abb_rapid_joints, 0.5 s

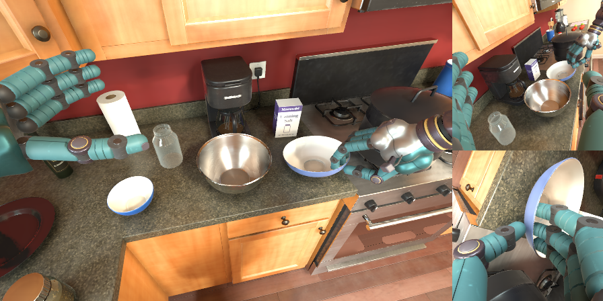R joints 9 32 -15 127 106 19 -161, 652 -259 96, 47 32 -82, 69 45 57, 5, tips 0 -18 230, 37 21 234, 0 15 232, -37 21 234. L joints 43 28 -3 99 65 90 -65, 646 382 436, 46 -88 -7, -86 -43 -26, 202, tips 0 120 232, 37 -117 234, 0 -117 234, -37 -117 234. Torso joints 223. Camera 227 211 644, 73 -11 -67, -19 -98 -5
T_ROB_R: MoveAbsJ [9.1,31.7,-15.3,127.1,105.5,19.1,-160.9], vmax, fine, tool0;
T_ROB_R: g_MoveTo 5.0;
T_ROB_R: Set_thumb [0.0,-18.2,229.6];
T_ROB_R: Set_index [36.8,20.6,234.2];
T_ROB_R: Set_middle [0.0,15.1,232.0];
T_ROB_R: Set_ring [-36.8,20.9,234.1];
T_ROB_L: MoveAbsJ [43.3,27.5,-2.8,98.5,64.5,90.2,-64.7], vmax, fine, tool0;
T_ROB_L: g_MoveTo 201.7;
T_ROB_L: Set_thumb [0.0,119.6,231.8];
T_ROB_L: Set_index [36.8,-116.9,234.5];
T_ROB_L: Set_middle [0.0,-116.9,234.5];
T_ROB_L: Set_ring [-36.8,-116.9,234.5];
Set_torso [223.4];

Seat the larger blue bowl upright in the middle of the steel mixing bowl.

T_ROB_R: MoveAbsJ [3.9,22.1,-12.1,129.1,84.2,11.8,-133.2], vmax, fine, tool0;
T_ROB_R: g_MoveTo 0.0;
T_ROB_R: Set_thumb [0.0,-5.1,225.5];
T_ROB_R: Set_index [36.9,8.5,229.9];
T_ROB_R: Set_middle [0.0,10.1,230.5];
T_ROB_R: Set_ring [-36.9,8.8,229.8];
T_ROB_L: MoveAbsJ [43.3,27.5,-2.8,98.6,64.5,90.1,-64.7], vmax, fine, tool0;
